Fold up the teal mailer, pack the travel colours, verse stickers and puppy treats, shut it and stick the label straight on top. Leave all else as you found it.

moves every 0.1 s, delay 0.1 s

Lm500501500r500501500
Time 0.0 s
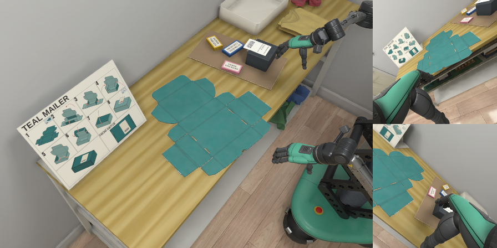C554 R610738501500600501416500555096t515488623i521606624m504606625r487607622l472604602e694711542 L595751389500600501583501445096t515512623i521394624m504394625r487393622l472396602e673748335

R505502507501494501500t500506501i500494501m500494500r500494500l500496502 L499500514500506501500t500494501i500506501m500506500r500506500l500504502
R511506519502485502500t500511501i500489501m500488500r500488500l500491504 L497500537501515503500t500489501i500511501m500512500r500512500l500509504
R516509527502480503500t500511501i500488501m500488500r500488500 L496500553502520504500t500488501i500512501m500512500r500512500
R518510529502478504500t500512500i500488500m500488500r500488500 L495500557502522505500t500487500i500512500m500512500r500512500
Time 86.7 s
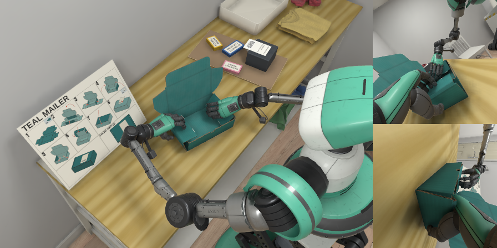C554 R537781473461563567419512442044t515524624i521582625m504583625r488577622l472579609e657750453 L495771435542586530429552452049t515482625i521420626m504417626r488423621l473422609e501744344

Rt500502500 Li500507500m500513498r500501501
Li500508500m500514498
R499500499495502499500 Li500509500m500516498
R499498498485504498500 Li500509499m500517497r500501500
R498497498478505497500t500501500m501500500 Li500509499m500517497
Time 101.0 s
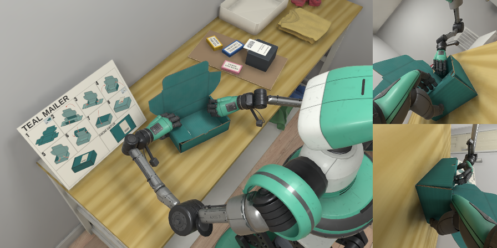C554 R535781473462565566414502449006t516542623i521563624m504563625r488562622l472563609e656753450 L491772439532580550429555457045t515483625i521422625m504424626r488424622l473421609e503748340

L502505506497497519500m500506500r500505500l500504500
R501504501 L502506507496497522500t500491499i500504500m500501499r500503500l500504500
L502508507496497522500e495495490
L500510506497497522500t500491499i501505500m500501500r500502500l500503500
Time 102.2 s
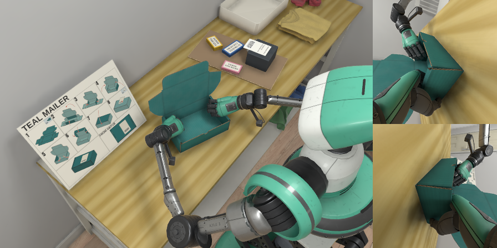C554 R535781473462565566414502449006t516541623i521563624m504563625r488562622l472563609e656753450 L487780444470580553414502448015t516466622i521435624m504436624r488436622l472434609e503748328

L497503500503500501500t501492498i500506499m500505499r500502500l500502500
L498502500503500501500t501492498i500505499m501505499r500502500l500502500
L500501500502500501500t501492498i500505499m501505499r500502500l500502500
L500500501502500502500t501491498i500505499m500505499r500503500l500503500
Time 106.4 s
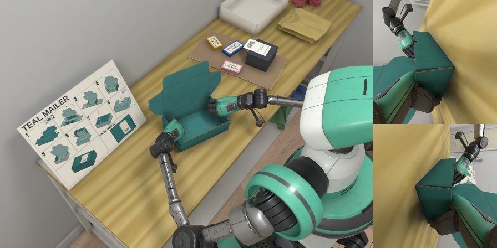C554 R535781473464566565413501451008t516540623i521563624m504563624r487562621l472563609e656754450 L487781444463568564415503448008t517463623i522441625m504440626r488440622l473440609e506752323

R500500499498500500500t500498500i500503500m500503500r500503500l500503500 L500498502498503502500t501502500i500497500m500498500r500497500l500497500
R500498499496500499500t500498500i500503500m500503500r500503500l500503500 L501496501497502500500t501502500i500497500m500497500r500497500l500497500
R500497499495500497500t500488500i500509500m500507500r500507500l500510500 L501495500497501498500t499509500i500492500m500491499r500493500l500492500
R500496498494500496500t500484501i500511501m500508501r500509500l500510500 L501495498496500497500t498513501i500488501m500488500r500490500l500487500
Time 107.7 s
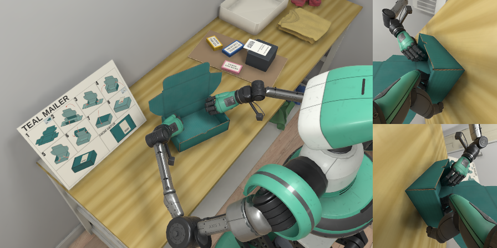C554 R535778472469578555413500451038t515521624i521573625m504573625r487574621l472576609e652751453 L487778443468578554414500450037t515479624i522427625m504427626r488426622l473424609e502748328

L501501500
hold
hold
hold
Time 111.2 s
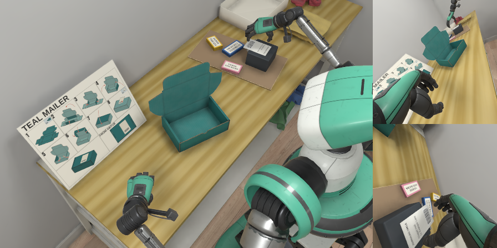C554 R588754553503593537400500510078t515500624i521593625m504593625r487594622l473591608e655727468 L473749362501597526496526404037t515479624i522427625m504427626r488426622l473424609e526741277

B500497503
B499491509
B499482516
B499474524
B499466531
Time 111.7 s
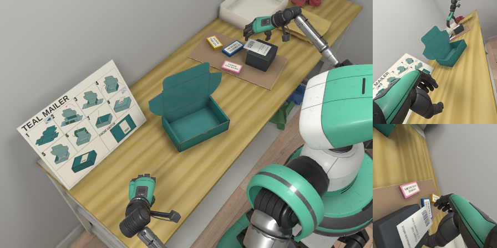C554 R585754555502593537400500506078t515500624i521593625m504593625r487594622l473591608e656727475 L476750360501596526499526404037t515479624i522427625m504427626r488426622l473424609e535741277

L502499501 B498459538
B498453543
B499449547
B499446551
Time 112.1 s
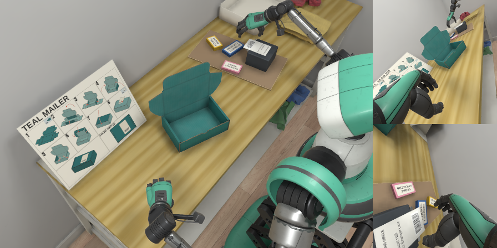C554 R576754563498593537400500494078t515500624i521593625m504593625r487594622l473591608e655727493 L491749356498596526510526404037t515479624i522427625m504427626r488426622l473424609e560742282

B499444553
B499442554
B499442554
B499444552
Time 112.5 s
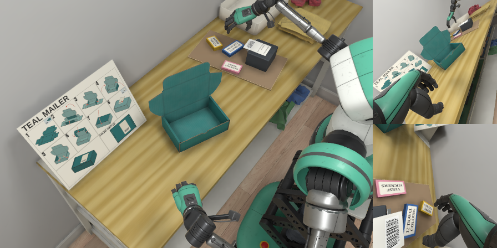C554 R562754572492593536402500479078t515500624i521593625m504593625r487594622l473591608e651727515 L511749354493596525526526407037t515479624i522427625m504427626r488426622l473424609e592742292

B499447549
B499451546
B499456542
B499462535
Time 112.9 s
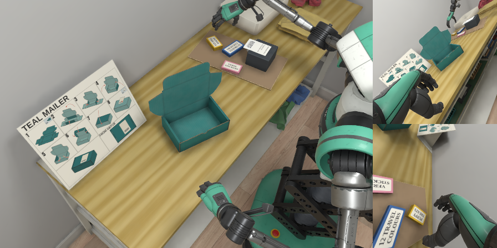C554 R547754578487593534407500465078t515500624i521593625m504593625r487594622l473591608e644727534 L529749356490597524539526412037t515479624i522427625m504427626r488426622l473424609e617742304

B499469528
B499477521
B499486514
B499494506
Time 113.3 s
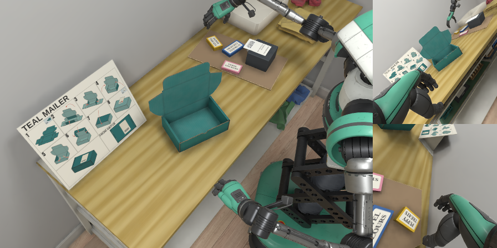C554 R539754581484593533410500457078t515500624i521593625m504593625r487594622l473591608e640727543 L538749358488597523546526415037t515479624i522427625m504427626r488426622l473424609e628742312

hold
hold
hold
hold
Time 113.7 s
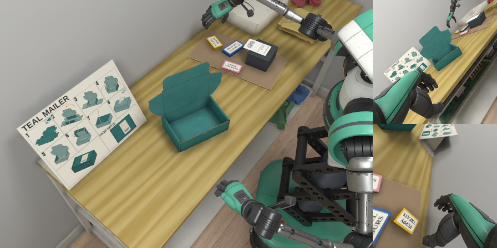C554 R539754580484593533410500457078t515500624i521593625m504593625r487594622l473591608e640727543 L539749357488596523546526415037t515479624i522427625m504427626r488426622l473424609e629742312

R504515500
R507530498
R507536498
R504535499
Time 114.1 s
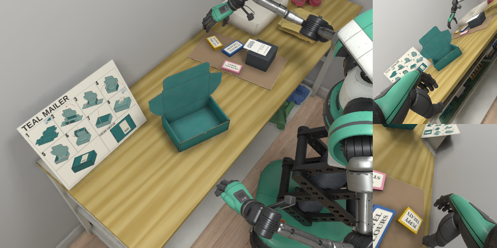C554 R541762580484593533410500457078t515500624i521593625m504593625r487594622l473591608e644731542 L539749357488597523546526415037t515479624i522427625m504427626r488426622l473424609e629742312

R502536499
R501536500
R500532500
R499526500
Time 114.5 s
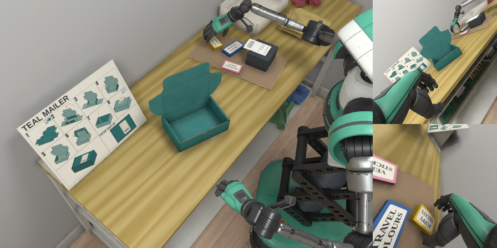C554 R542778580484593533410500457078t515500624i521593625m504593625r487594622l473591608e644736540 L539749357488597523546526415037t515479624i522427625m504427626r488426622l473424609e629742312

R500515500
hold
hold
hold
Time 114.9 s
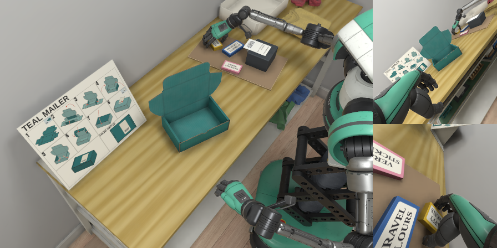C554 R542783580484593533410500457079t515500624i521593625m504593625r487594622l473591608e644737539 L539749357488597523546526415037t515479624i522427625m504427626r488426622l473424609e629742312

Rt500505500i500496500m500497500r500497500l499497501
Rt500510500i500491500m500492500r500492500l499491501
Rt500514500i500487500m500488500r500488500l499489500
Rt500513500i501486500m500488499r500488500l500492499
Rt500512500i501487500m500488499r500488500l500492499
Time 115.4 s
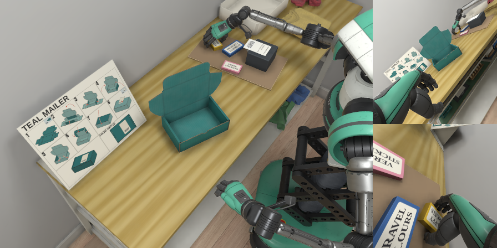C554 R541783580484593533410500457058t515511624i520586625m504583625r487584622l473580610e644737539 L539749357488597523546526415037t515479624i522427625m504427626r488426622l473424609e629742312

Rt500510500i500488500m500488500r500488500l500495500
Rt500496500i500488500m500501500r500495500l500495500
Rt499500500i500501500m501500500r501499500l500501500
Rt499507499i500502500m501499499r501499499
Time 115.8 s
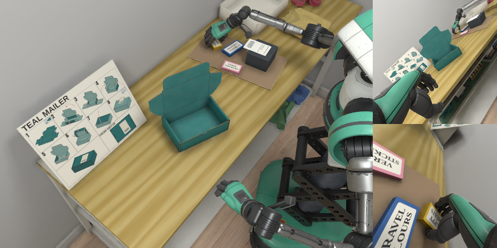C554 R541783580484593533410500457048t516513625i521576626m504577625r487575622l473573609e644737539 L539749357488596523546526415037t515479624i522427625m504427626r488426622l473424609e629742312

Rt500512499i500498500r501498499
Rt500512498i500496499m500497499
Rt500512498i500493499m500495499r500498500l500499500
Rm500494499l500498500
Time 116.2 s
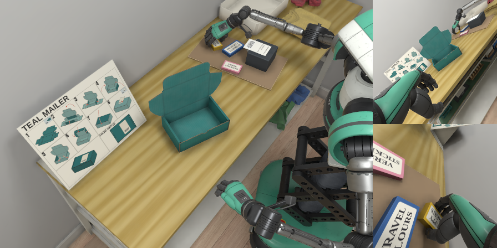C554 R542783580484593533410500457046t516517624i521578625m504577625r488576622l473575609e644737539 L539749357488596523546526415037t515479624i522427625m504427626r488426622l473424609e629742312

hold
Rr500497499
R500497500
R500475500
R501451499
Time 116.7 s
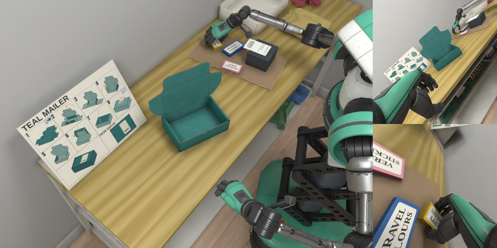C554 R541779580484593533410500457045t516516624i521577625m504576625r487575621l473574609e644736540 L539749357488597523546526415037t515479624i522427625m504427626r488426622l473424609e629742312

R504440494500501500500
R509443486499502499500
R517460470497503499500
R524480455495505499500
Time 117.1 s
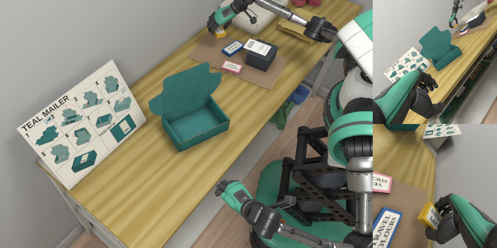C554 R545756573485593533409500460045t516516624i521577625m504576625r487575621l473574609e650730544 L539749357488597523546526415037t515479624i522427625m504427626r488426622l473424609e629742312

R528495447495505498500
R530500445494505498500
R530502444494506498500
R530503444494506498500t498512498
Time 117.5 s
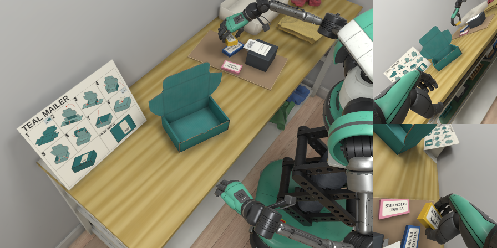C554 R558754551489596527405498468045t516516624i521577625m504576625r487575621l473574609e666727546 L539749357488597523546526415037t515479624i522427625m504427626r488426622l473424609e629742312

R529503444494506498500
R526502443493506498500
R518502442493507498500
R509502442493508498500
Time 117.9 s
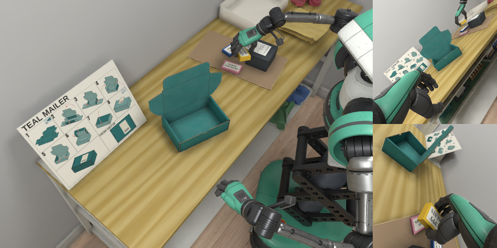C554 R568755526493598520403498477045t515516624i521576625m504576625r487575621l473574609e673725547 L539749357488597523546526415037t515479624i522427625m504427626r488426622l473424609e629742312

R500501441493508498500
R493500441493508498500
R489500441493508499500
R488500441493508499500
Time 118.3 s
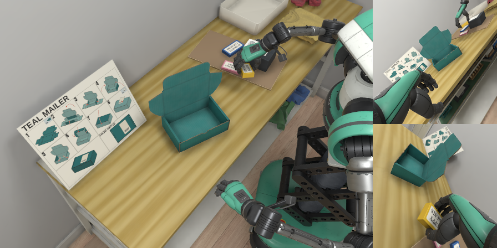C554 R566756500497599510401498490045t515516624i521576625m504576625r487575621l473574609e658738541 L539749357488597523546526415037t515479624i522427625m504427626r488426622l473424609e629742312

R486500442494507499500
R481501444495505499500
R470501451499499500500
R459501458503494501500
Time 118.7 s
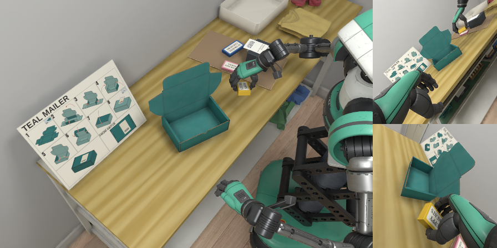C554 R557756476499600504400499496045t515516624i521576625m504576625r487575621l473574609e635748528 L539749357488597523546526415037t515479624i522427625m504427626r488426622l473424609e629742312

R451502466507490503500
R446502471509486504500
R444502475510485503500
R444502476510485503500
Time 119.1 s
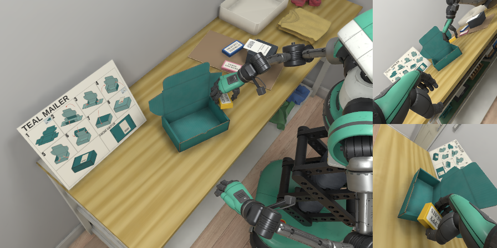C554 R535757462495598517403499478045t515516624i521576625m504576625r487575621l473574609e616744515 L539749357488597523546526415037t515479624i522427625m504427626r488426622l473424609e629742312

R444502476510485504500t500512499r501498500
R444503476510485504500
R448510478510486504500
R455516482508488504500
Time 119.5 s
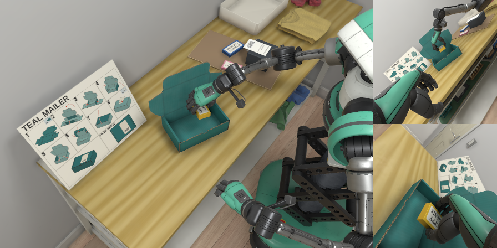C554 R511759451486594530410501457045t515516624i521576625m504576625r488576621l473574609e602735501 L539749357488597523546526415037t515479624i522427625m504427626r488426622l473424609e629742312

R473512490504493503500
hold
hold
hold
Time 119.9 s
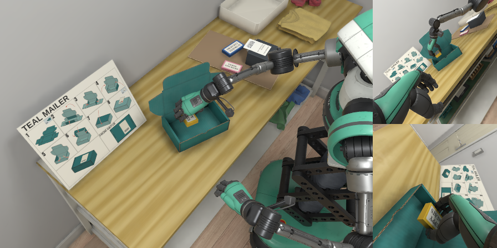C554 R505762448482593533413501452045t515516624i521576625m504576625r488576622l473574609e599734496 L539749357488597523546526415037t515479624i522427625m504427626r488426622l473424609e629742312

hold
hold
R499500500
R499500500
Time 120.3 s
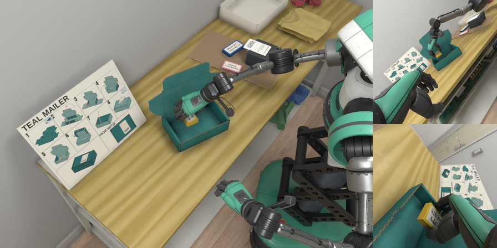C554 R504763448482593533413500452045t515516624i521576625m504576625r488576622l473574609e599734496 L539749357488597523546526415037t515479624i522427625m504427626r488426622l473424609e629742312

hold
hold
R500512499
R500524499
R500529499e504508500
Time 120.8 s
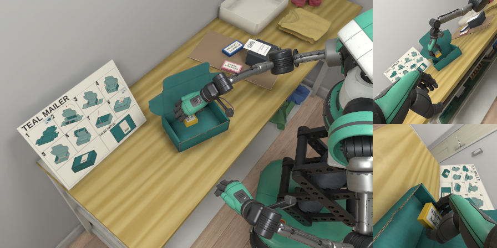C554 R504766448482593532413500451045t515516624i521576625m504576625r488576622l473574609e600736496 L539749357488597523546526415037t515479624i522427625m504427626r488426622l473424609e629742312

R499528499
R499528499
R500527499
R500522500
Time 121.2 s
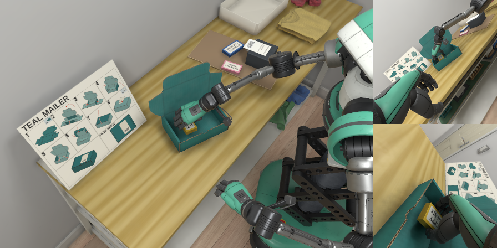C554 R504779448482593533413500451045t515516624i521576625m504576625r488576622l473574609e602739494 L539749357488597523546526415037t515479624i522427625m504427626r488426622l473424609e629742312

R500515500t501512498
R501507500
hold
hold
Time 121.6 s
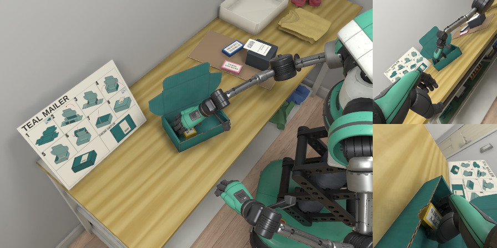C554 R504783447481593532413500451045t515516624i520576625m504576625r488576622l473574609e602740494 L539749357488596523546526415037t515479624i522427625m504427626r488426622l473424609e629742312

R500503501
Rt501509499i500496500m500497499r500499500
Rt500503500i500499500m500499500
Rt500499500i500501500m500501500r500501500l500501500
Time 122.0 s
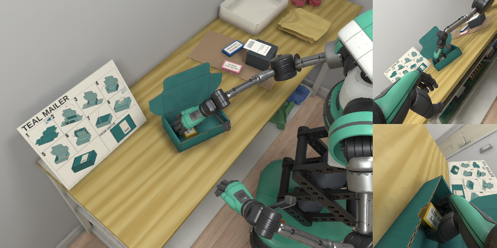C554 R504783447481593532413499451047t515515624i520576625m504577625r488576622l473574609e602740494 L539749357488597523546526415037t515479624i522427625m504427626r488426622l473424609e629742312

Rt500499500m500501500r500502500l500502500
Rt500499500i500503500m500502500r500502500l500503500
Rt500498500i500503500m500503500r500503500l500503500
Rt500495500i501507500m500506500r500507500l500507500
Rt500493500i501510501m500506500r500508500l500509500
Rt500493500i502511501
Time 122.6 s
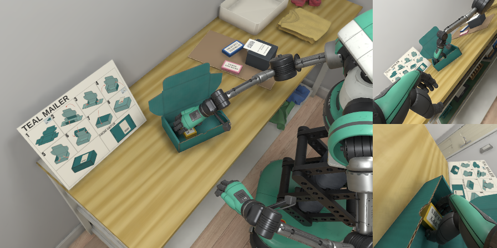C554 R504784447481593532413499451054t515511624i520579625m504582625r487582622l473580609e602740494 L539749357488596523546526415037t515479624i522427625m504427626r488426622l473424609e629742312

Rt500497500i502510501m500502500r500502500
Rt500501500i502508500l500502500
Ri502507500l500502500
hold
hold
